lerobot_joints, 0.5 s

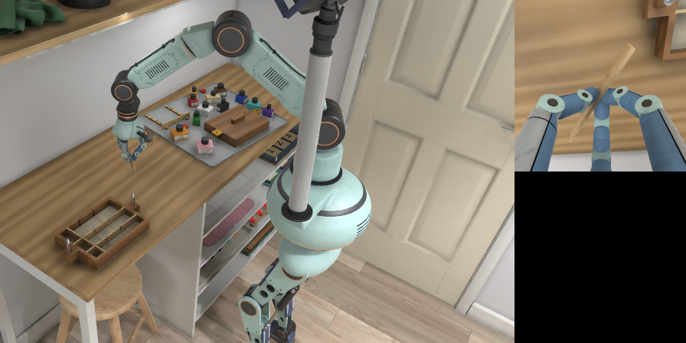R joints -31 43 85 -3 50 -22, 490 293 132, -2 -2 -100, 57 82 -2, 0, tips 0 -10 147, 7 5 145, -4 5 145. Torso joints 321. Base. Camera -453 1226 1115, 37 -71 -60, -83 -54 13
{"j1.pos": -30.9, "j2.pos": 42.6, "j3.pos": 85.0, "j4.pos": -3.0, "j5.pos": 50.2, "j6.pos": -22.4, "grip.pos": 0, "thumb_x.pos": 0.0, "thumb_y.pos": -9.5, "thumb_z.pos": 146.6, "index_x.pos": 6.6, "index_y.pos": 5.0, "index_z.pos": 144.8, "middle_x.pos": -4.4, "middle_y.pos": 4.9, "middle_z.pos": 145.5, "t1.pos": 320.9, "forward.pos": 0.0, "left.pos": 0.0, "turn_left.pos": 0.0}

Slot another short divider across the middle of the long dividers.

{"j1.pos": -45.1, "j2.pos": 48.7, "j3.pos": 73.9, "j4.pos": -2.7, "j5.pos": 56.5, "j6.pos": -30.2, "grip.pos": 4, "thumb_x.pos": 0.0, "thumb_y.pos": 7.6, "thumb_z.pos": 136.9, "index_x.pos": -9.8, "index_y.pos": -5.5, "index_z.pos": 133.6, "middle_x.pos": 10.7, "middle_y.pos": -7.1, "middle_z.pos": 133.5, "t1.pos": 321.0, "forward.pos": 0.0, "left.pos": 0.0, "turn_left.pos": 0.0}
